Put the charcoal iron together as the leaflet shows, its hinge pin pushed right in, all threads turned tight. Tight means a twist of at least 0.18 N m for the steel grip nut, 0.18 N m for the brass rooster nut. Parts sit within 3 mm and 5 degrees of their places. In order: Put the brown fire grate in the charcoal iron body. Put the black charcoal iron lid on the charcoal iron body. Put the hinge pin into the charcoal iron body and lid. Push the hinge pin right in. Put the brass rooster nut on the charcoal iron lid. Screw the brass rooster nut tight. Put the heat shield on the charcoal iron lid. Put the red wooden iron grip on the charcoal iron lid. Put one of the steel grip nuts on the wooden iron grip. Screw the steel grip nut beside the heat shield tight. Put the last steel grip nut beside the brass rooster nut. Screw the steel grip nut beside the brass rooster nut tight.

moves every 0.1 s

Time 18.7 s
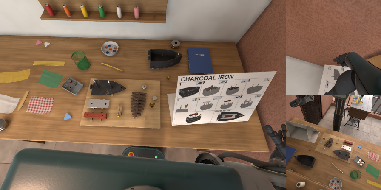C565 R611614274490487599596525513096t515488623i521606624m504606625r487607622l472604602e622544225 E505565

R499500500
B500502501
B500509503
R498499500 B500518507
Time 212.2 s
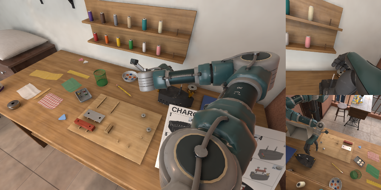C545 R518610397500581559575461553062t515508625i521585625m504585625r488586622l472588610e571557330 E440545

R443500494504492503500
R444499493502492503500e467508522
R445500491500492503500e467506521
R445499489499492503500e466503519
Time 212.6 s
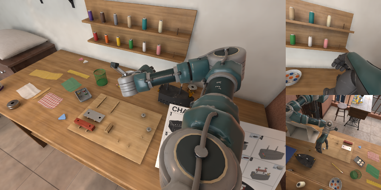C545 R495609395490577563571461559062t515508625i521585625m504585625r488586622l472588610e558559339 E440545

R445499487498492503500e463499519
R446499486496492502500
R446499485494492500500
R446498484490492498500
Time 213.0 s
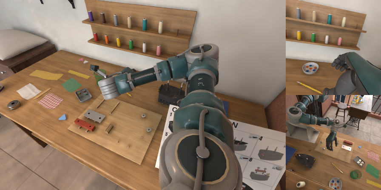C545 R470610389480580557564466569062t515508625i521585625m504585625r488586622l472588610e542560346 E440545

R447498483486493497500
R450497482483493495500
R452498481483493493500
R455498482483494491500
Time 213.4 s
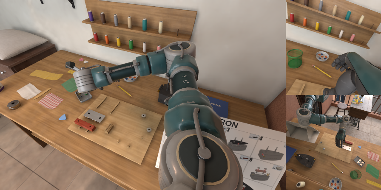C545 R449610382482591536554479581062t515508625i521585625m504585625r488586622l472588610e525559350 E440545

R458498482483495490500
R461501482484495490500
R463506482484494490500
R467521484486495491500
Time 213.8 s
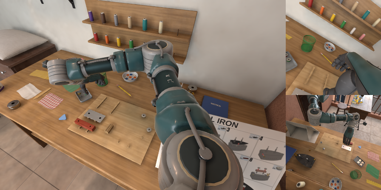C545 R433612374493599513546491588062t515508625i521585625m504585625r488586622l472588610e507559350 E440545

R473537487489496492500
R484550491493498495500
R494553495e481499496
R500549497e487498497
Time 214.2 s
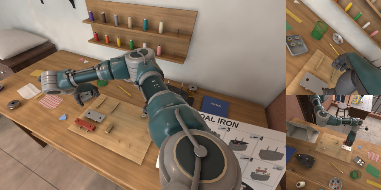C545 R426630370501600501542498591062t515508625i521585625m504585625r488586622l472588610e496563348 E440545

R501538499e491505497
R501531498
R501522499
R500511499
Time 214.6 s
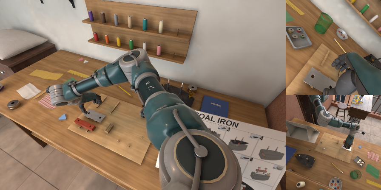C545 R426643370501600502542498591062t515508625i521585625m504585625r488586622l472588610e493566347 E440545

R500503498
hold
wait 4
R501499499
hold
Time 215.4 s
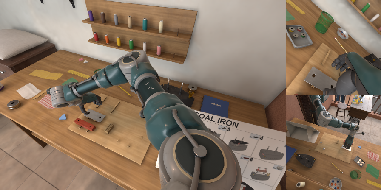C545 R426644370501600502542498591062t515508625i521585625m504585625r488586622l472588610e492566346 E440545

R501499499
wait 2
R501507497
R501515496
R501524496499500500500
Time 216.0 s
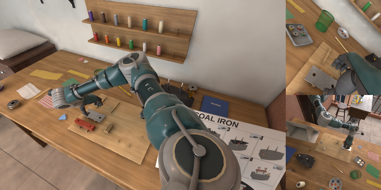C545 R426646370501600502542498591062t515508625i521585625m504585625r488586622l472588610e492568346 E440545

R500527497
R500527497500501500500
R500522498e490511495
R501514499e494505497
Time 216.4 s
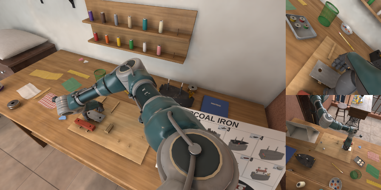C545 R426657369501600501543499590062t515508625i521585625m504585625r488586622l472588610e489573344 E440545

R501507499
R501502499
hold
hold
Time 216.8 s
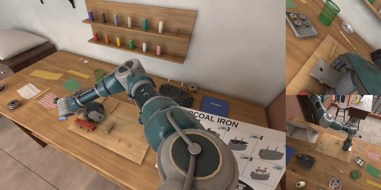C545 R426659369500600501543499590062t515508624i521585625m504585625r488586622l472588610e489573344 E440545

R501500499t500505500i500495500m500495500r500495500l500497500
R501498499
Ri500495500m500495500r500495500l500497499
Rt500505500i500495500m500495500r500495500l500497499
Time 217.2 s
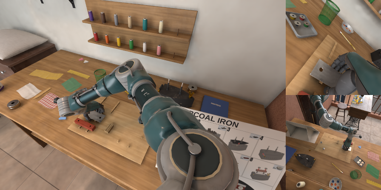C545 R426659369500600501543499590053t515512624i521580625m504580625r488581622l473584609e489573344 E440545

Rt500504500i500495500m500495500r500495500l500496500
Rt500504500i500495500m500495500r500495500l500495500
Rt500502500i500499500m500500499r500494500l500493500
Rt500507499i500498499m500500499
